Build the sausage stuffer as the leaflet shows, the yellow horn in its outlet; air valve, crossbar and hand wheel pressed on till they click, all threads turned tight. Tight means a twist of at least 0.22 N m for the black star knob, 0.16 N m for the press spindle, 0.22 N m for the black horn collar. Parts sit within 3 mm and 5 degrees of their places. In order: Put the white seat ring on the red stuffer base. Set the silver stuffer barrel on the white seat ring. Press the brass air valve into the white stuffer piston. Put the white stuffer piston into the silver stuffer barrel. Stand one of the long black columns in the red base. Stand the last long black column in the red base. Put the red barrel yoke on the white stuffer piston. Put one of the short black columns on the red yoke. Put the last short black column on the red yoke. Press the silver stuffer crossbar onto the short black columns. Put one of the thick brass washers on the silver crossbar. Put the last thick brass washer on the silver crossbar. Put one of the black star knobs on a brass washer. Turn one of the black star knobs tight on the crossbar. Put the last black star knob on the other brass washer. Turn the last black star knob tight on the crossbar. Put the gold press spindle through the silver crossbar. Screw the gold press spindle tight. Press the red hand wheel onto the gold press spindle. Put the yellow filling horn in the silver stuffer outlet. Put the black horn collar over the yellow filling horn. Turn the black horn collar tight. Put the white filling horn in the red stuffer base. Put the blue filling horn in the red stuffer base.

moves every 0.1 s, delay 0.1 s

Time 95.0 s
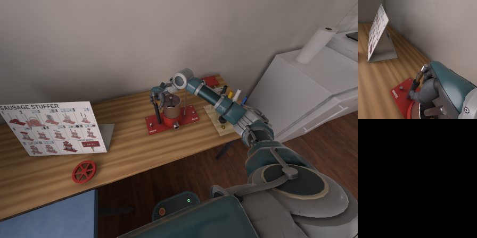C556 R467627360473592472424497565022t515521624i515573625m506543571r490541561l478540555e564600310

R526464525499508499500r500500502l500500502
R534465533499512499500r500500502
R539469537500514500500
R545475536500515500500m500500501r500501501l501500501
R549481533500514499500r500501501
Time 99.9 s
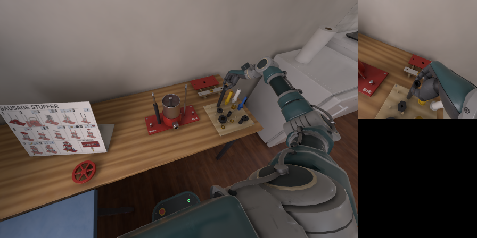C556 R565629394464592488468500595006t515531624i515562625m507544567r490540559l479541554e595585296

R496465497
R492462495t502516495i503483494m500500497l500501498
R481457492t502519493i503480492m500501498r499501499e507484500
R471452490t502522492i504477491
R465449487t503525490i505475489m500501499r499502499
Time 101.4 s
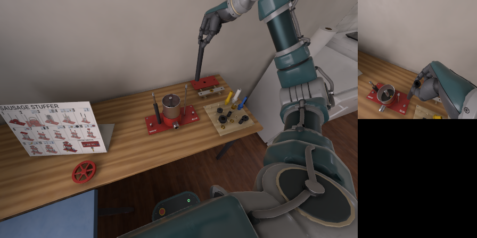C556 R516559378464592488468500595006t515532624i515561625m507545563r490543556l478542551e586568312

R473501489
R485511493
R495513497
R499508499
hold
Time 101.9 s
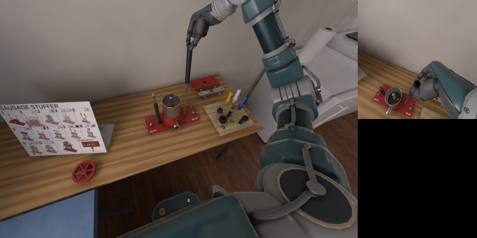C556 R507561374463592488468500595006t515532624i515561625m507545563r490543556l478542551e581569315

R499499498
hold
hold
hold
hold
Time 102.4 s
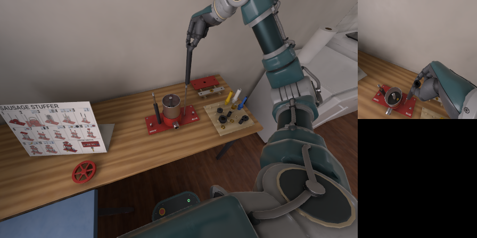C556 R507561374463592488467500595006t515532624i515561625m507545563r490543556l478542551e581569315

hold
hold
hold
hold
R499499498
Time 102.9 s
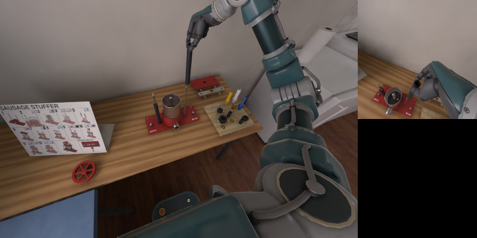C556 R507561374463592488467500595006t515532624i515561625m507545563r490543556l478542551e581569315

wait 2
R498500497
R496501496
R496502497e502499499
R497503498
R499503498
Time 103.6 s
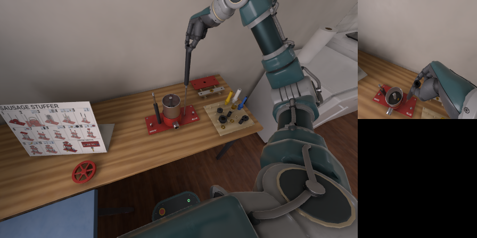C556 R506562373463592488467500595006t515532624i515561625m507545563r490543556l478542551e582569315

R499504498
R499504499
R499504499
R499503498
hold
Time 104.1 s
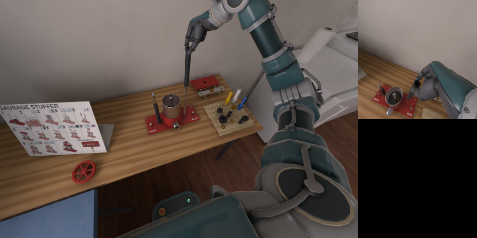C556 R506565373463592488467500595006t515532624i515561625m507545563r490543556l478542551e582570314

hold
hold
R499513498
R499529498501500500500
R500540498
R500543498501500499500
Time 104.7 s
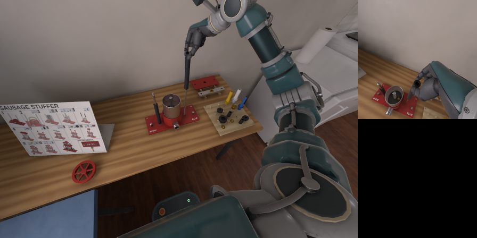C556 R505571373463592488467499595006t515532624i515561625m507545563r490543556l478542551e584573312

R499545498
R499546498
R499546498
R499545498
R500545499
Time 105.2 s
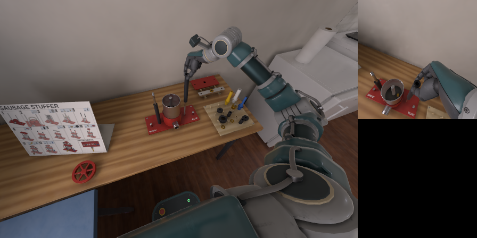C556 R505598373464592488467499594006t515532624i515561625m507545563r490543556l478542551e590583303

R500546499
R499546498
R499544498
R499536498
R499527498
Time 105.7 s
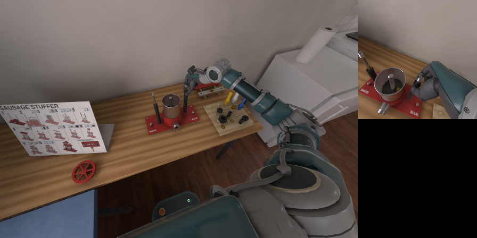C556 R505623373463592488467499595006t515532624i515561625m507545563r490543556l478542551e590591298

R500517499
R499510499
hold
R500503498500500499500
hold
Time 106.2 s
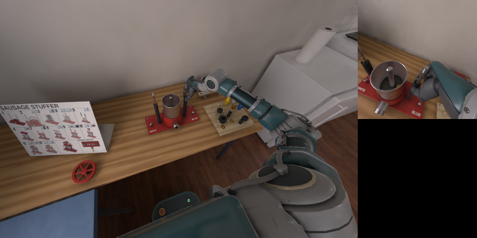C556 R505629373463592489468498595006t515532624i515561625m507545563r490543556l478542551e589593297

hold
R499499499500500500500
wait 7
Rt504527489i505473488
R499501498t502514496i502487496
R499503498t500499500i499500500
Ri500501500
Rt500499500i500501500
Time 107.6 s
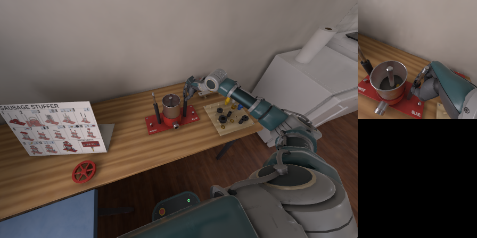C556 R505629373463592489468498595008t515531624i515562626m507545563r490543556l478542551e589593297

Rt500498500i500502500
Rt500497500i500503500
Rt499491500i499509500m500500502r500498503l500500502
R502493499m500499507r500498506l500499503
R506482501t500494500i500506500m499500507r500499504l501497504
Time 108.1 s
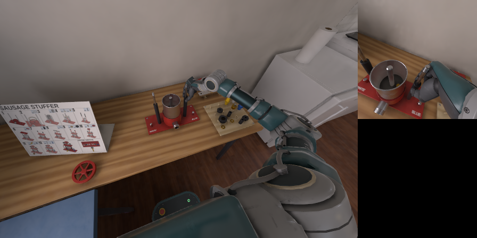C556 R505630373464592489468499595013t515527624i515566626m507545563r490542556l478542551e589593297

R514477504m499500506r500500503l501498505
R523480508m500500505r500500502l500500503
R529489511m500499504l500500503
R529498511r500500502
R524504509m500500502r500500502l501499502
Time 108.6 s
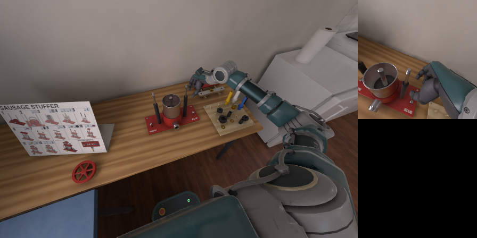C556 R516621378464593489468498595022t515521624i515572626m506543573r490541562l478540558e595586296

R517506505r500500502
R510505502r500500502
R504502500l500500501
hold
Rr500500501
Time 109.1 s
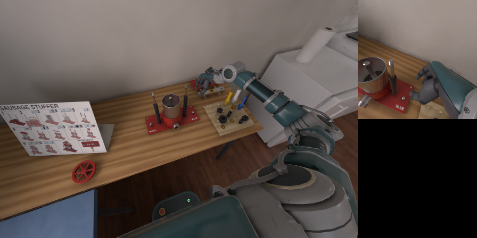C556 R523624380464593489468498595022t515521624i515572626m506544574r490541565l479539559e596585295

hold
R499498499
R499493499e499494501
R499486498e500486501
R499480498e500481501
R499475498e500480501
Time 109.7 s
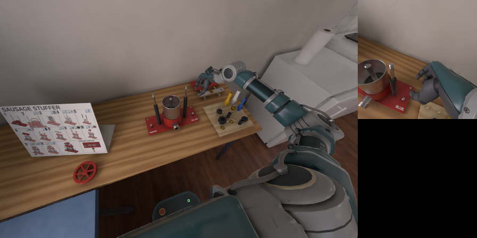C556 R523623380464593489468498595022t515521624i515572626m506544574r490541566l478539560e596585295

R499476499e499480501
R500478499e499480501
R500479499e499480501
R499479498e499480501
R499479498e499480501
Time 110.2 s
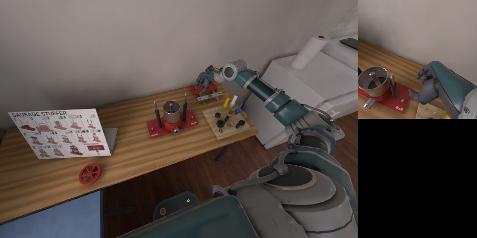C556 R523622380464593489468499595022t515521624i515572626m506544574r490541566l478539560e596586295

R499480498e499480501
R499479499e499480501
R499479499e499480501
R499479499e499480501
R499479498e499480500
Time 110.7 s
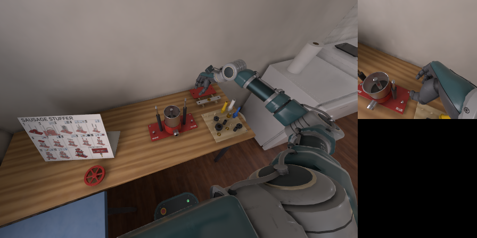C556 R523622380464593489468498595022t515521624i515572626m506544574r490541566l478539560e596585295

R499480498e499480500
R500484498e499481500
R500491498e499488501
hold
hold
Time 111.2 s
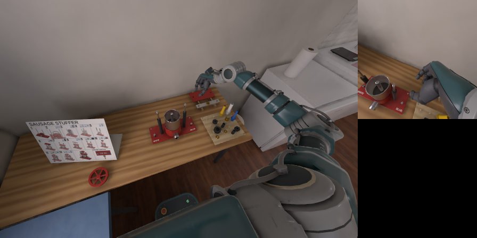C556 R523624380464593489468499595022t515521624i515572626m506544574r490541566l478539560e596585295

R499499499500500500500
hold
hold
B500499501
B502494503
B504488507
